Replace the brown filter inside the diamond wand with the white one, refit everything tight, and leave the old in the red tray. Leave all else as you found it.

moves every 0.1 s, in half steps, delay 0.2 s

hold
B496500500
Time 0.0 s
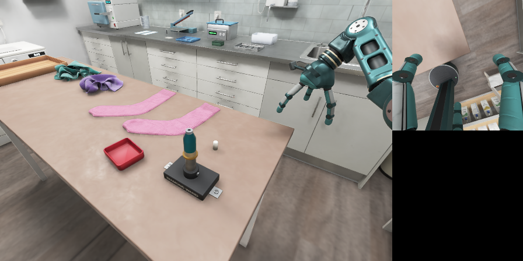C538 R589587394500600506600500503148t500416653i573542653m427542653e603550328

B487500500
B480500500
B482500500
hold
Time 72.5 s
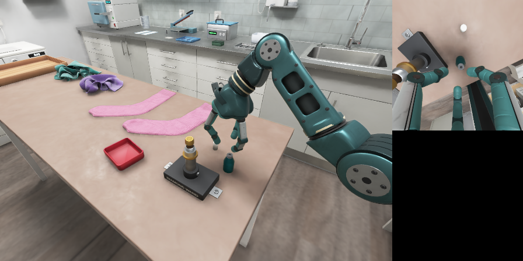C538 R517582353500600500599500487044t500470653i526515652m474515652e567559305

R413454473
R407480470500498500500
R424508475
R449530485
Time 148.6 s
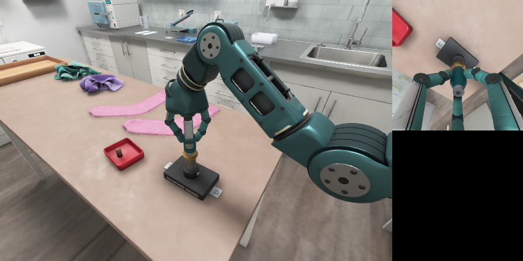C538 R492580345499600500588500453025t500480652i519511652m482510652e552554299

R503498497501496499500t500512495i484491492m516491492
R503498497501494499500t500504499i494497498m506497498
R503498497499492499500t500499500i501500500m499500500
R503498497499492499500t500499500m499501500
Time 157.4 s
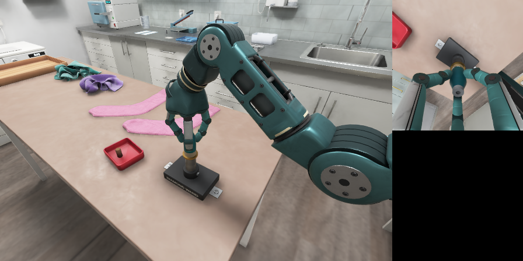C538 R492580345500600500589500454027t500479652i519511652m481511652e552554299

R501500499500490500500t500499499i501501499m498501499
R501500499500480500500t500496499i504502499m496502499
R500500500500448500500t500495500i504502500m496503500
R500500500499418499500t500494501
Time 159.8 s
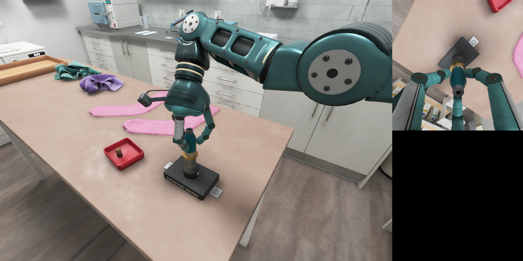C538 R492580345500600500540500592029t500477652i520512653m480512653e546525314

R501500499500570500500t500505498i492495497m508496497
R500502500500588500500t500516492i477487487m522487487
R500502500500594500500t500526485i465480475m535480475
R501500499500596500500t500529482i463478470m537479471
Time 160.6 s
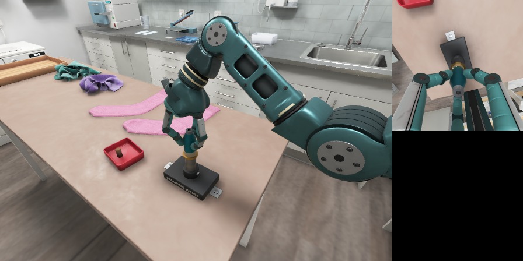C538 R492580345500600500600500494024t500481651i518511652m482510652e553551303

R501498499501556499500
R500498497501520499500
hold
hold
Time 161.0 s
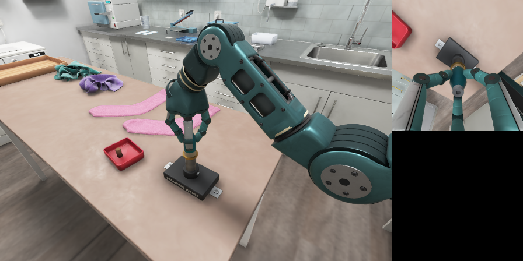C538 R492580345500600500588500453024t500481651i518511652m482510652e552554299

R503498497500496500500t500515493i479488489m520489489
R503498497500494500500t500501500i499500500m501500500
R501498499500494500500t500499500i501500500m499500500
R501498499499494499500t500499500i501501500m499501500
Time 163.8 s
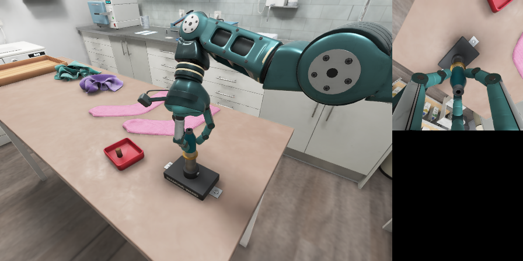C538 R492580345500600500540500592029t500478652i520512653m480511653e546525314

R500502500500570500500t500516492i477487487m524486487
R500500500500588500500t500526485i465480475m535480475
R501500499500594500500t500529482i462478470m538478470
R501500499500596500500i463479471
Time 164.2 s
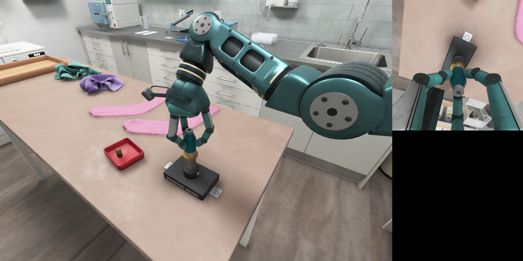C538 R492580345500600500584500555025t500480652i518511652m482510652e550540310

R501498499500596500500i463479471m537479471
R501498499500596500500
R501498499500596500500
R501498499501590499500
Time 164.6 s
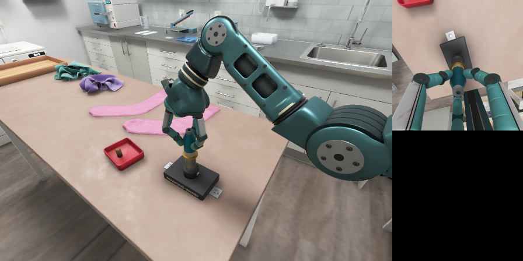C538 R492580345500600499599500485024t500480651i518511652m482510652e553551303

R500498497501556499500
hold
R501498499500502500500
hold
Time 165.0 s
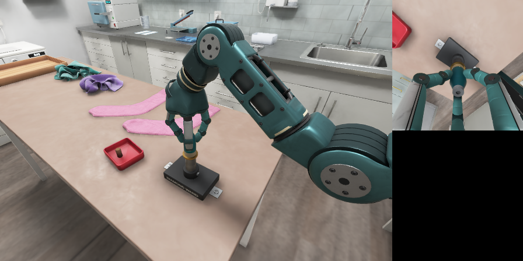C538 R492580345500600500588500453024t500480651i518511652m482510652e552554299

Rt500522488i470483480m529483480
R501498499500498500500t500508497i489494495m511494495
R501498499500496500500t500499500i500500501m500500501
R501498499500494500500t500499500i501501500m499501500
R500500497500494500500t500499500i501501500m499501500
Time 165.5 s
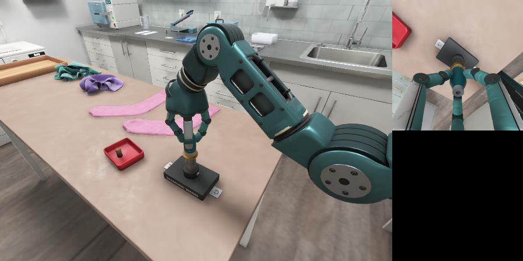C538 R492580345500600500589500454026t500479652i519511653m481511653e552554299

R500500497500490500500t500499499i501501499m499501499
R501500499500480500500t500496499i504502499m495503499
R501500499500450500500t500494500i504502499m495503500
R500500500500418500500t500494501
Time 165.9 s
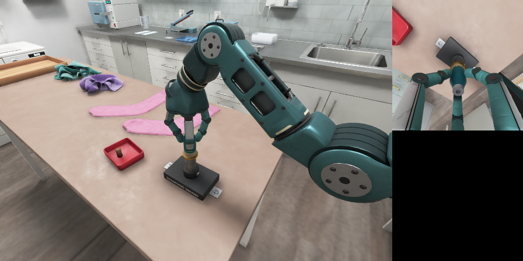C538 R492580345500600500593500463032t500476651i522512652m479512652e552553300

R501500501500400500500t500497501i502501500
R500500503499392501500
R500500503499390501500
R499498501499394501500
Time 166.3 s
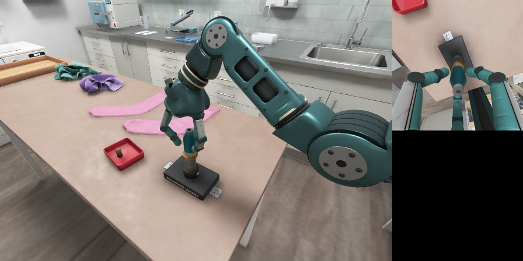C538 R492580345501600500595499532040t500471652i525514652m476514652e552547307

R499498499500414500500
R499498499500436500500
R500500500500448500500
R499500501500450500500
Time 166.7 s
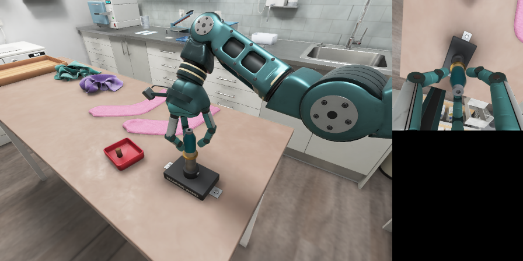C538 R492580345500600500555500583040t500471652i525514652m475514652e547532312

R500500500500464500500
hold
hold
R500500500500502500500t500501500m501499500
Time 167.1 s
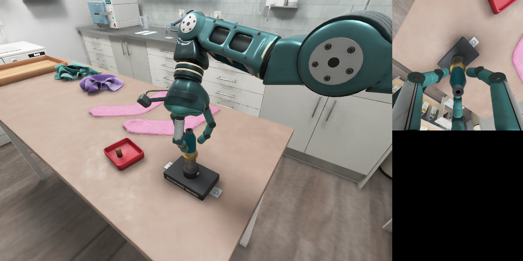C538 R492580345500600500533500595040t500471652i525514652m475514652e544520315

R501500499500504500500t500505500i497498501m504497500
R501500499500506500500
R500500500500508500500t500505500i496498500m504497500
R500500500500508500500t500505500i495497500m505497500
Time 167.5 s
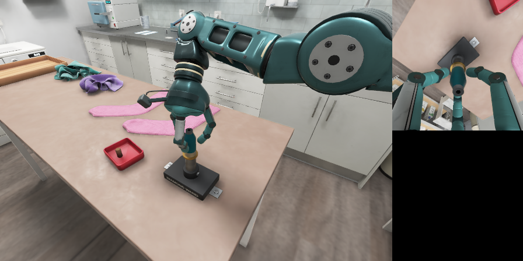C538 R492580345500600500534500594037t500474652i524514652m477513653e545522314

R500500500500512500500t500504500i495497500
R499502501500538500500t500504500i499500500m501500500
R500502500500566500500t500505498i492496496m508495496
R501502499500588500500t500517491i479488487m523487486
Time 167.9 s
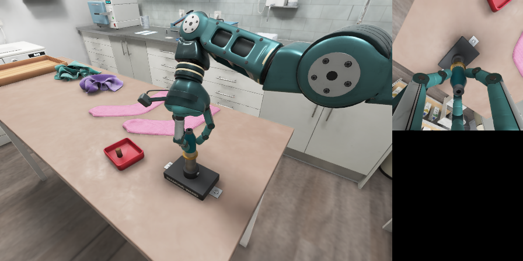C538 R492580345500600500544500590029t500478653i520512653m480511653e547529313

R500500500500598500500t500527484i466480475m535480474
R500498500500568500500t500527484i465480474m534480474
Rt500528482i463478471m536479471
Rt500528483m536479472
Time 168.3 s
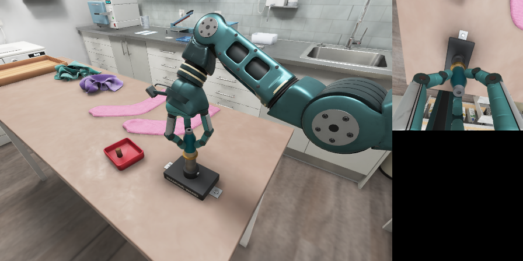C538 R492580345500600500590500544025t500481651i520511652m482510652e551544308

R501498501499502501500
hold
hold
R503498500501516499500
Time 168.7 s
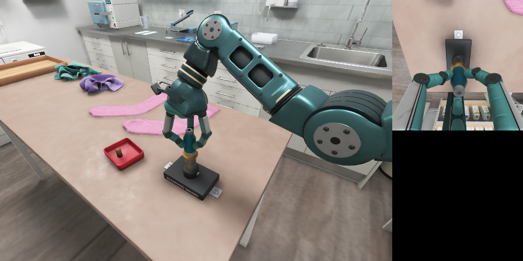C538 R492580345500600499590500543025t500481651i520511652m482510652e552544308

R503498500501532499500
R503498500501538501500
R500498500501536501500
R500498500500524500500
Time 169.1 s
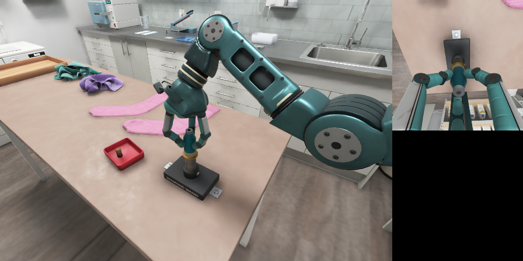C538 R492580345500600500596500529024t500481651i519511652m483510652e552548306

hold
hold
hold
hold
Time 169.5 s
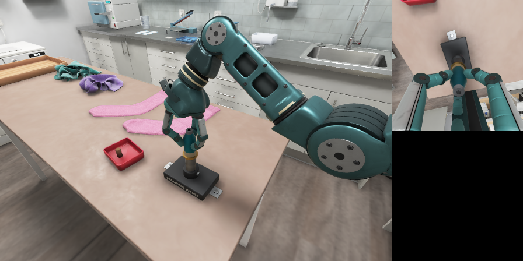C538 R492580345500600500599500517024t500481651i519511652m483510652e553549305

R501496501
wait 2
R503496500500516500500
R501496501500526500500
R501496501500532500500
R503496500500530500500
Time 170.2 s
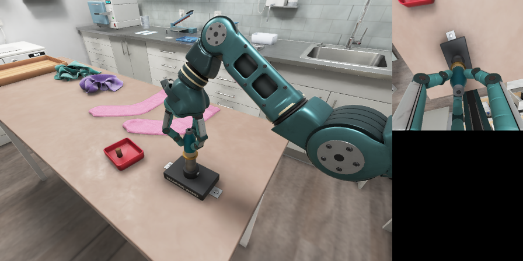C538 R492580345500600500600500507025t500481651i520511652m482510652e553550304

R504496501500520500500
hold
Rt500525485m537480471
Ri462479471m537480471
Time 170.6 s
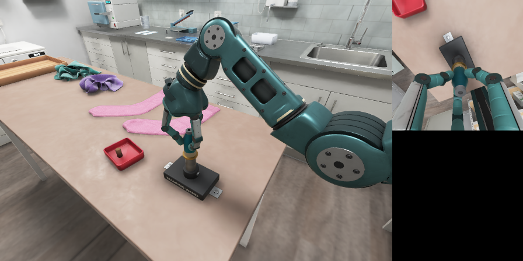C538 R491580345500600500600500497024t500483651i521512652m482510652e553551303

Rt500519489i469483480m530484480
R503496500t500507497i488494495m511494495
R500496500t500499500i500500501m500500501
Rt500499500i501500500m499500500
Rt500498500i501501500m500500499
Rt500498499i502501499m499500499
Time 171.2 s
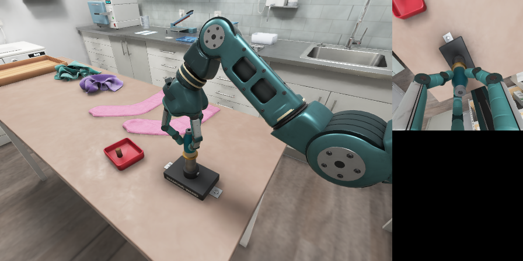C538 R491580345500600500600500496028t500481651i522513653m480512653e552550303

R499496499t500494500i505503499m496503499
R500478500t500486500i510506499m489506499
R501456499501502501500t500484501i511506500m487507500
R504444498502502507500t500488501i507504500m490506500
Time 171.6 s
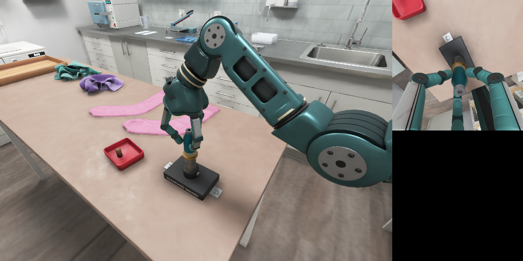C538 R491579345500600500600500495035t500477651i525514652m478513652e552550304

R507446496502504516500t500494501m495503500
R515454490502506527500
R525466482504508534500
R533474479507508537500
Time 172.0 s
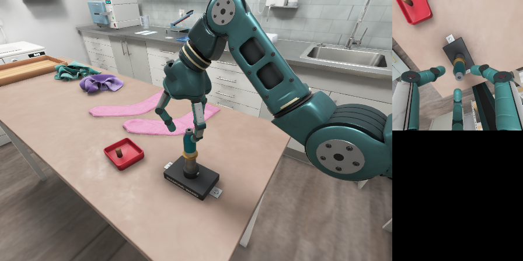C538 R492566344488599502599512492060t500462652i533519652m467519652e554551304

R537478475507508537500
R537480472504508537500
R537480472504508537500
R537480472504510537500
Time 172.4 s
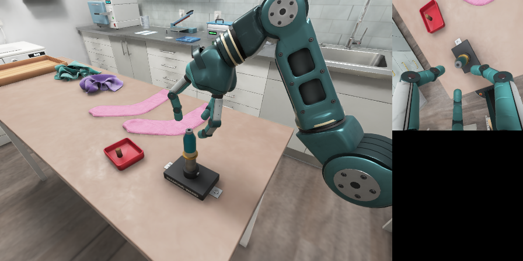C538 R499561339461592508591540487060t500462652i533519652m467519652e566565299

R536482473505510535500
R535484475505508535500
R529484478505506535500
R515490487502504521500
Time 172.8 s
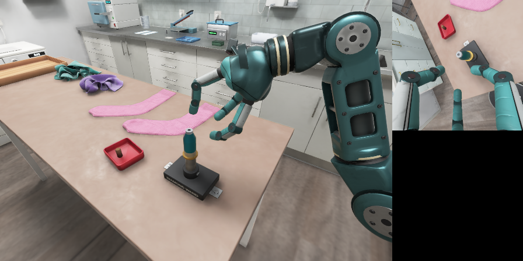C538 R507556333438577515575564483060t500462652i533519652m467519652e579576289

R504498496
R499502501500500500500
hold
hold
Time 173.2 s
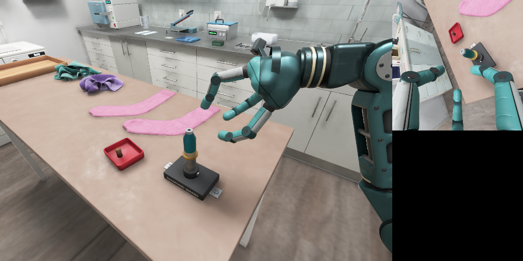C538 R509554331431571517568571483060t500462652i533519652m467519652e583579285

hold
hold
hold
R499502499
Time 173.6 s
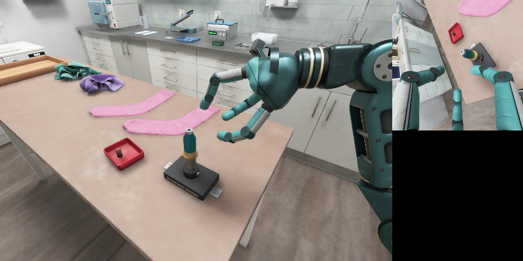C538 R509555331431571517569571483060t500462652i533519652m467519652e583579285

hold
hold
hold
hold
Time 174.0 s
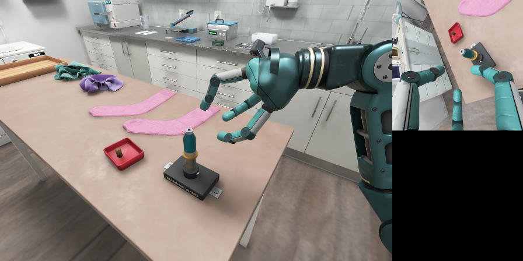C538 R509555331431571517569571483060t500462652i533519652m467519652e583579285

hold
hold
hold
hold
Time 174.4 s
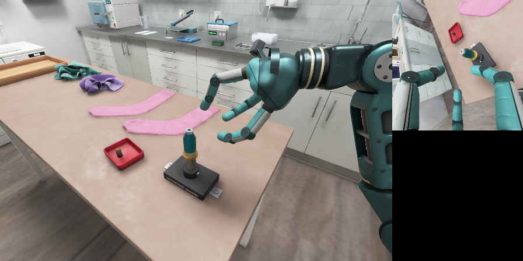C538 R509555331431571517569571483060t500462652i533519652m467519652e583579285

hold
hold
hold
hold
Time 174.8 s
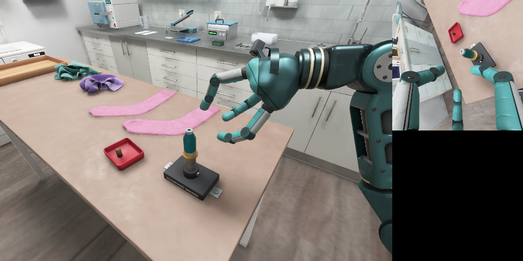C538 R509555331431571517569571483060t500462652i533519652m467519652e583579285

done
